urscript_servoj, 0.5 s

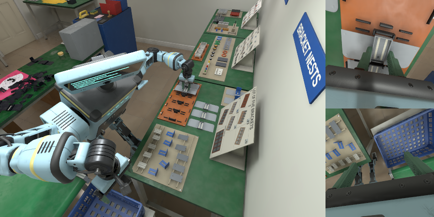R joints 4 136 41 99 130 -89 35, 469 -312 311, 0 0 -100, 0 -100 0, 110. L joints 143 110 -113 116 -98 92 -72, 306 563 45, 1 1 -100, -98 -17 -1, 36. Torso joints 366. Base. Camera 729 -397 923, -39 56 -73, 84 54 -3
servoj([0.0642, 2.3720, 0.7164, 1.7244, 2.2750, -1.5457, 0.6097]) # right
rq_move(0) # right
servoj([2.4982, 1.9162, -1.9757, 2.0299, -1.7069, 1.6041, -1.2583]) # left
rq_move(171) # left
set_torso([0.366])
set_base([0.000, 0.000, 0.0000])

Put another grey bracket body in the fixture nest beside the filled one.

servoj([2.4786, 1.9148, -2.0019, 2.0221, -1.7211, 1.5606, -1.2531]) # left
rq_move(183) # left
